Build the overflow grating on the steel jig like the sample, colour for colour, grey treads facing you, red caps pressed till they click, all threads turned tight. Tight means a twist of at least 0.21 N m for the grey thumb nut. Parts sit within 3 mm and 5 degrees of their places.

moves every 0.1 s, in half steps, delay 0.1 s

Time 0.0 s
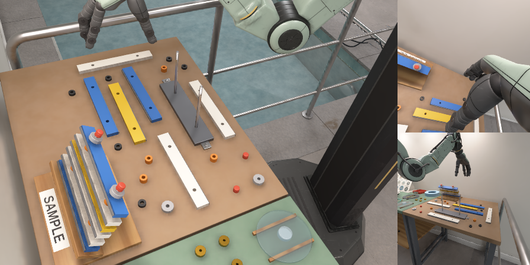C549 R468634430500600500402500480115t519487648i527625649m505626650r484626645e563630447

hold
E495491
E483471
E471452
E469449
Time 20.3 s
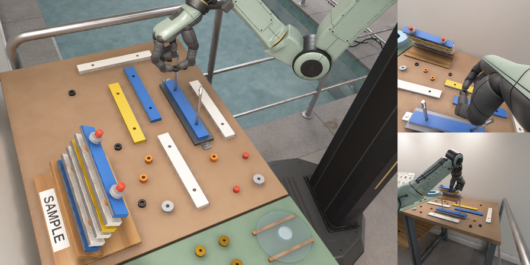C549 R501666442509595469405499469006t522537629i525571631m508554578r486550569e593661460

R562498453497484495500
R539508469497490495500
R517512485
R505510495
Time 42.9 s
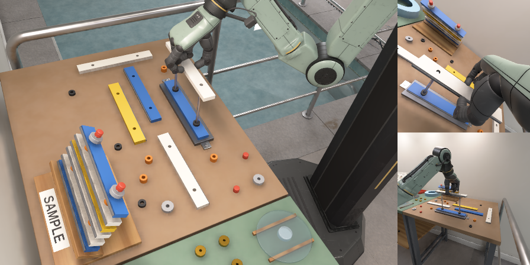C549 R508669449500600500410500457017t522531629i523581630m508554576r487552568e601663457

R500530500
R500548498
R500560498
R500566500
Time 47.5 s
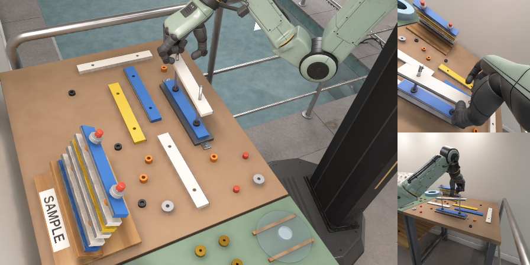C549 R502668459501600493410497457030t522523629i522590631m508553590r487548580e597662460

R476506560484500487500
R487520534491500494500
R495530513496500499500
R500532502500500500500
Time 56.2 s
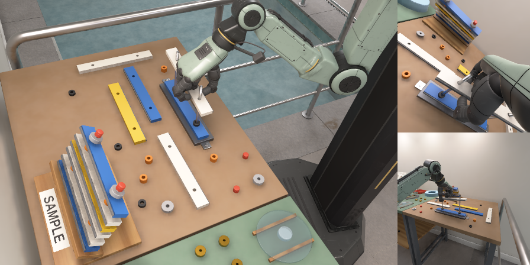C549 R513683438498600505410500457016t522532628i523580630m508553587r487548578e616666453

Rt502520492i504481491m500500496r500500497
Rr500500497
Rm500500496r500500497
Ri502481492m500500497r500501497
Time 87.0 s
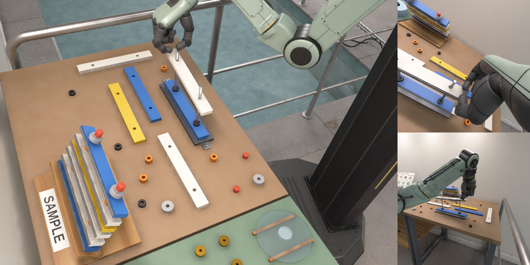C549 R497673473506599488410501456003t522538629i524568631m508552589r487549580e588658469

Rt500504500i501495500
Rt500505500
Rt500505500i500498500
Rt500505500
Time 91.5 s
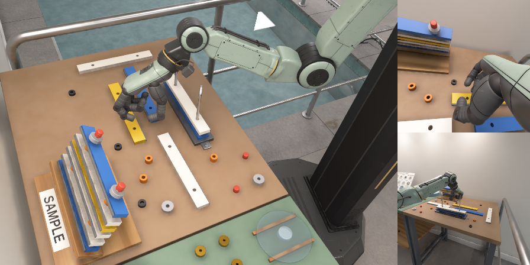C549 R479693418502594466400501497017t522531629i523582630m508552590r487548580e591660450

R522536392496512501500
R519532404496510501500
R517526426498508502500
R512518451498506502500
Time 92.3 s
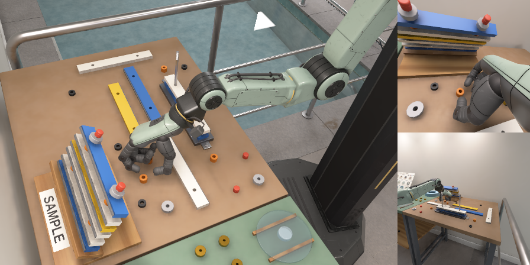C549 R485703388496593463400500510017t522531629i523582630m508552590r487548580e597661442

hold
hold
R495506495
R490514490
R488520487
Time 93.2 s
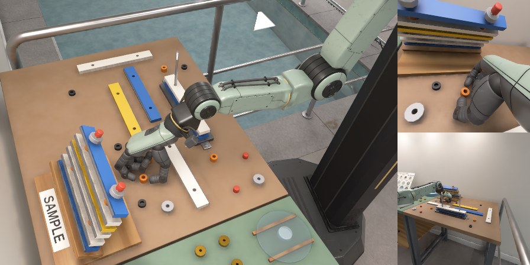C549 R482709385497593463400500509017t522531629i523582630m508552590r487548580e594661441

hold
hold
Rt499502500i500497500
Rt500504500i501495500
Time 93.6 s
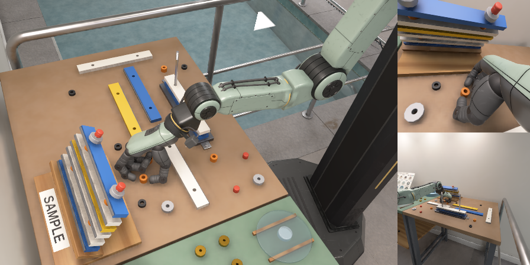C549 R482709385496593463400500509017t523531628i523581630m508552590r487548580e594660441

hold
Rt499504500i500496500
Ri500496501
Ri500496501
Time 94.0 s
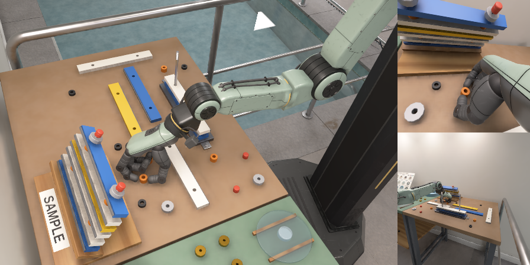C549 R482709385497593463400500509011t523534628i524576630m508552590r487548580e594660441

Rt499502501i500495501
Rt500503501i501495500
Rt500501501i500499500
Rt500501499i500499498m500500499r500500499
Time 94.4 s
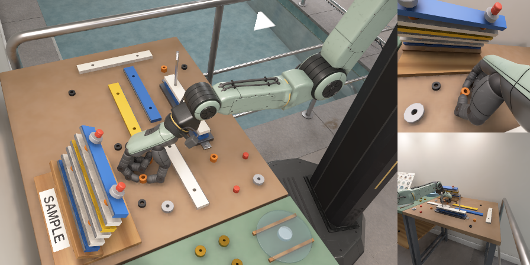C549 R482709385496593463400500510006t523537629i524571631m508552590r487548580e594660441

Rt500503499i501497498m500500496r500500496
Ri501496498
Ri501496499m500500496r500500496
Ri500496499m500500496r500500497
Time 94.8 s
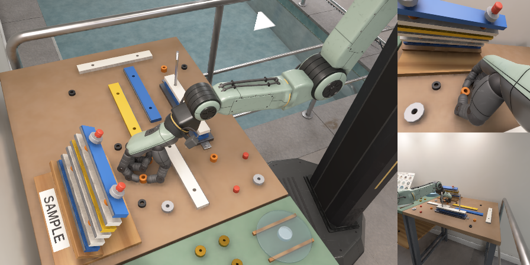C549 R482709385496593463400500509005t523538628i525571630m508552586r487548577e594661441

Rt500503499m500500496r500500497
Rt500504499i501495498m500500496r500500497
Rm500500496r500501497
R502500500
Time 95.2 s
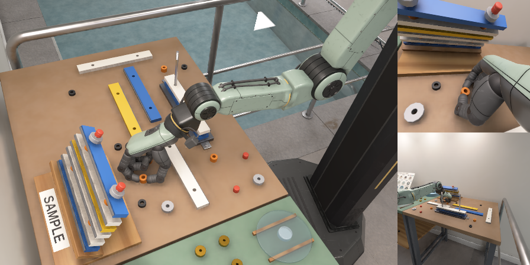C549 R482709385496593463400500509005t523538628i524571630m508553581r487548572e594661441

R502490502m500500497r500501497
R507472507500498500500t500503500i500496499m500501497r500501497
R516452520500496500500t500502500i500498499m500501499r500502499
R530436535500492500500m500500502r500501501
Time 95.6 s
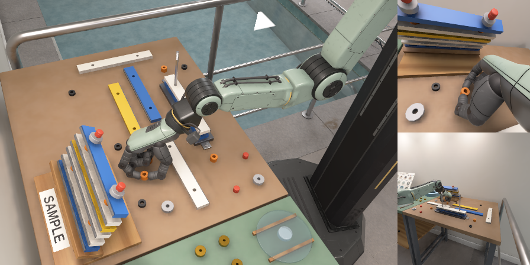C549 R483705386497593463400500509006t523537628i524571631m508553577r487550569e595661441

R541424547500490500500m500500504r500500503
R548420557500488498500t500503499i500497499
R549420559500484498500m500500501
R551420561500482498500t500504498i500496498m500500499r500500499
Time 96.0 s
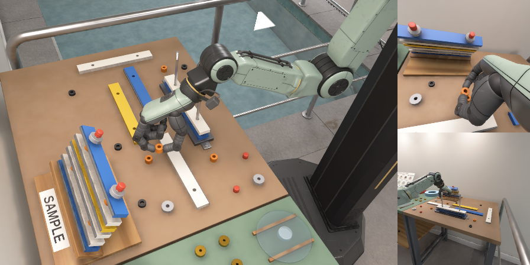C549 R493689397499593463400499501006t522537629i524571631m508553580r487550571e601663446

R550420563500480498500i501496498m500500498r500500498
R552424568500476498500m500501497r500501497
R551426572500474498500t501504499m500501497
R550438573500470498500r500501498
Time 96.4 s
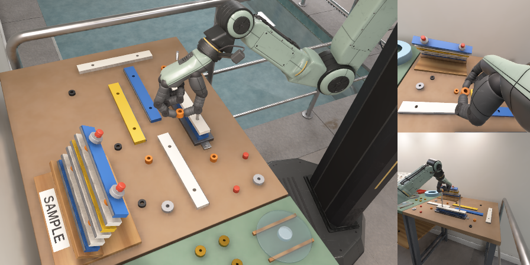C549 R504671411504593463401499486006t522538628i524571631m508554578r487551569e605664450

R548454577500464498500
R539476571501466496500
R527496557501472496500
R517510536498480498500
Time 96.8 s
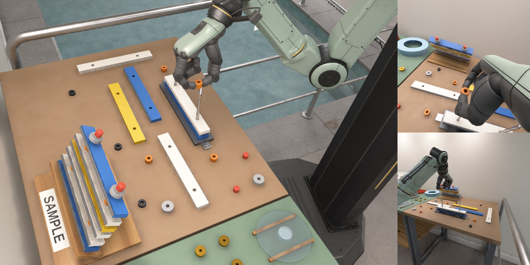C549 R514663427513593465407499463006t523538628i524571631m508554576r487552568e602663455

R507514516498490498500
R503510505500496498500
R500504500t500503499
Rt500502499i500497499m500499501r500499501
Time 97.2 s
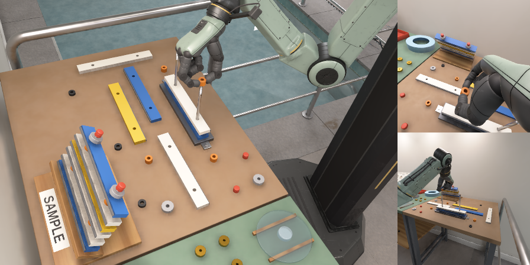C549 R516665430516593466410499457006t523538628i524571631m508554576r487552568e602663457

Rt500501499i500498499m500499503r500499503
Rm500499504r500499504
hold
hold
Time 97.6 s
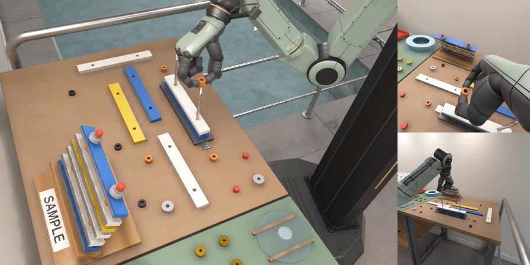C549 R516666430516593466410500457006t523538628i524571631m508553580r487550571e602663457

hold
R500504500m500500502r500499501
R502508500
R502512500
R500518500
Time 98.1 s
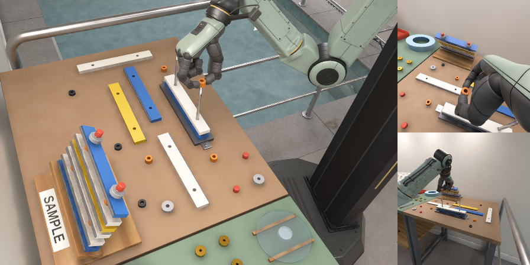C549 R516667430516593466410500457006t523538628i524571631m508553582r487550572e602663457

R500532500
R500548500
R500560500
R502568500
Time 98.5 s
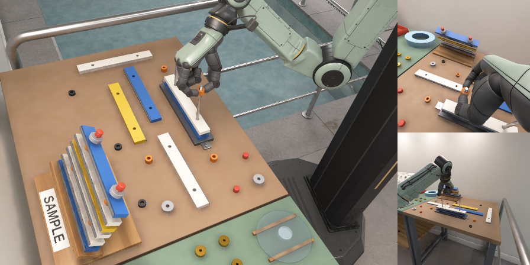C549 R516675430516592466410500457006t523538628i524571631m508553582r487549572e606664456

R500572500
R500572500t501502499i501496498m500500499
R500566500t501503499m500500498r500501499
R502556500m500500497r500501498
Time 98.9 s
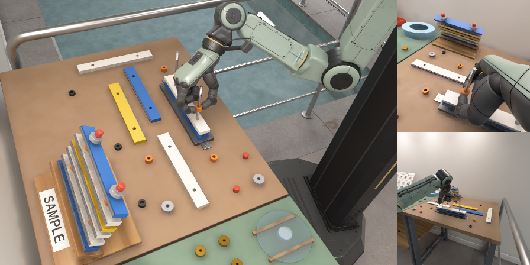C549 R516691430517592466410500456005t523538628i524571631m508553582r487549572e612665455

R500536500t500504499i501496498m500500497r500501497
R500520500m500500497r500501497
Rt500503499m500501497
Rt500502500i500498499m500501500
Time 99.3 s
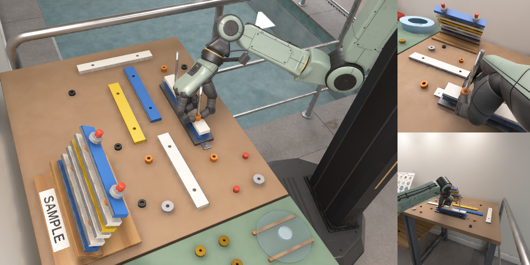C549 R516698430516592466410500457005t523538628i525571631m508553578r487551569e615665455

R500502500t500501500m500500502r500499502
Rm500499504r500499503
Rm500499502r500499502
R500500500t500501500i500499500m500500499r500501499
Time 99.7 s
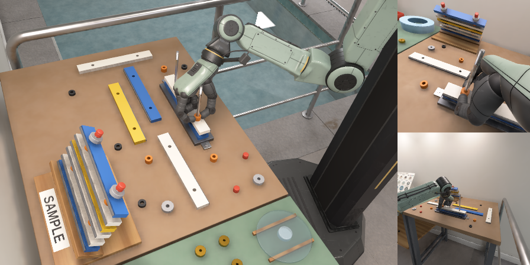C549 R516698430516593466410500457006t523537628i524571631m508553580r487550571e615665455

Rt500499500i500501500m500501497r500501498
Rr500501498
R502498500t500499500i500501500
R500490500t500499500i500501500
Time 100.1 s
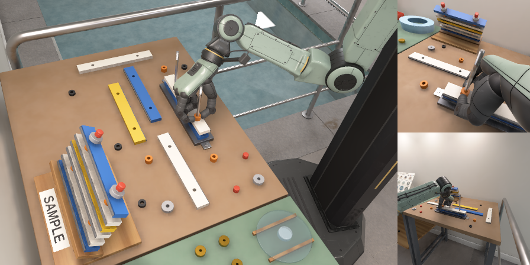C549 R516698430516593466410500457008t523536628i524572631m508554578r487551569e615665455

R499476504t500496500i500503500
R495454515502498500500t500493500i499509499m500499504r500499503
R488430528t500495500m500499507r500498506
R481412545502498500500i499505500m500499509r500498508
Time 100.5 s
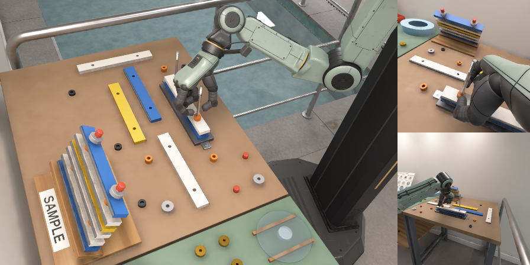C549 R515691433516593467410500456016t523531628i524579630m508553580r487551570e613665455

R474406560t499501500m500500507r500499506
R467408571502498500500m500500505r500499504
R462414578r500499503
R456434587502500498500
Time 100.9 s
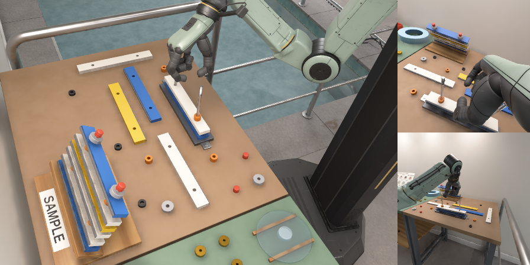C549 R509671446515593468411499455017t522531628i523581631m508552589r487549578e599663460

R452462594504502499500r500500501
R452498598
R452530596502504500500
R460560588
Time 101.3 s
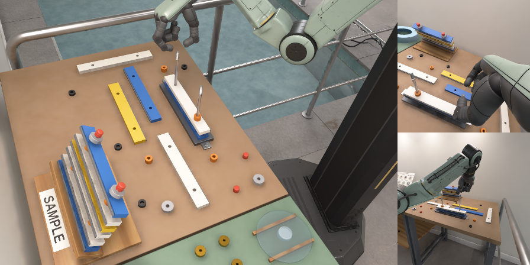C549 R499665467515594469410500456017t522531628i523581631m508552589r487548580e584656471

R467582581500502500500
R473596574
R478602569500502500500
R485602562
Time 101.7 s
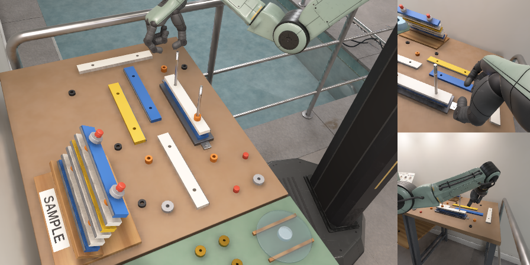C549 R492684484516593467410501457017t522531628i523581631m508552589r487548580e581653478

R489594555500500502500
R494572542500498502500
R497550526
R498526512
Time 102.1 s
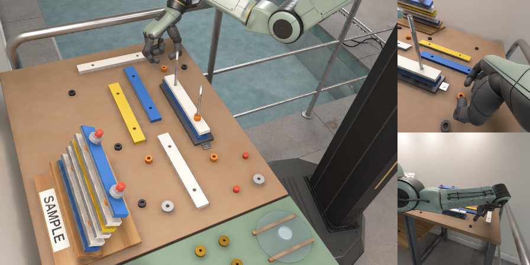C549 R490701495517592465410500456017t522531628i523581631m508552589r487548580e577649484

hold
hold
hold
hold
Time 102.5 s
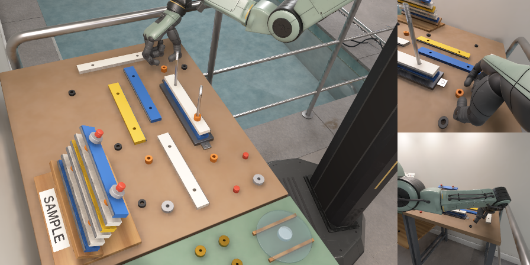C549 R490703496516593466410500457017t522531628i523581631m508552589r487548580e577648485

R499508494
R500514488
R501522486
R500526488
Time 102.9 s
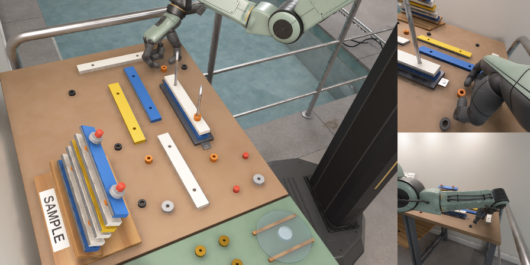C549 R490705495516593466410500457017t522531628i523581631m508552589r487548580e577649484

R500522492
R500516498
R500508500500500500500
Rt500500501
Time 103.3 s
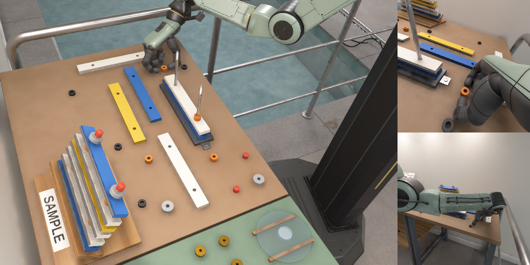C549 R489709493516593466410500457016t522531628i523581630m508552589r487548580e577649484

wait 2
Rt499503501i500497501
Rt499505501i500496501
Ri500495500
Ri500495500
